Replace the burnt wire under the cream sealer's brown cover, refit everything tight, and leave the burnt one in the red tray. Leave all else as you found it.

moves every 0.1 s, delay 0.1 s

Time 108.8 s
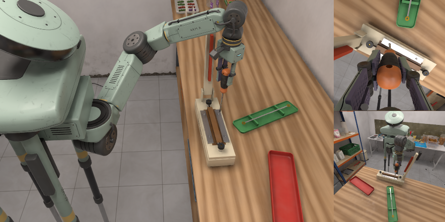C543 R553663467500600500545500411031e474641486

R501501497500556500500e502502500
R499500497500555500500e500500500
R499499496500556500500e500500500
R499500496500557500500e500500500
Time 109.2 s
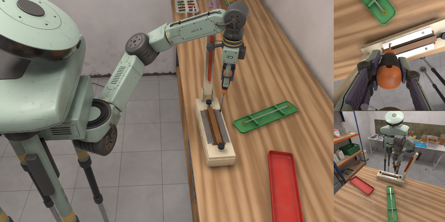C543 R554663466500600500463500407031e476643486

R498500497501557500500e499500500
R497500498501556500500e497500501
R496499498500555500500e497500501
R496500499500556500500e497500502
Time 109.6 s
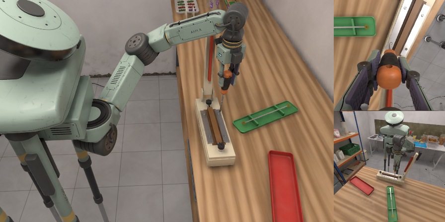C543 R553663464500600501402500478031e475643486

R496500500500557500500e497500502
R496500501500556500500e498499501
R496500501500555500500e497500501
R497499502500557500500e497500501
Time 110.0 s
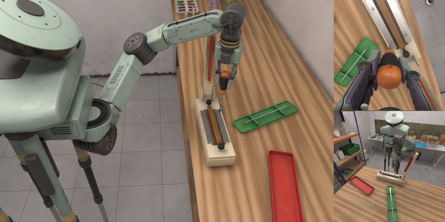C543 R551663464500600500414500550031e474643487

R498500502500553500500e497499501
R499504502500532500500e496499501
R499508501500508500500e493494500
R501506499500478500500e491486497
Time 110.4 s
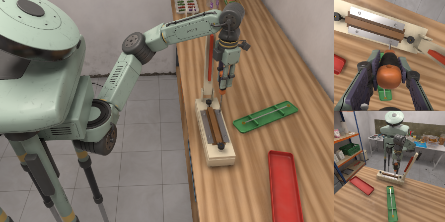C543 R550664465500600500467500594031e472643488

R502502497500455500500e494484495
R504502498500445500500
R504502498500444500500
R504502499500443500500e496487493
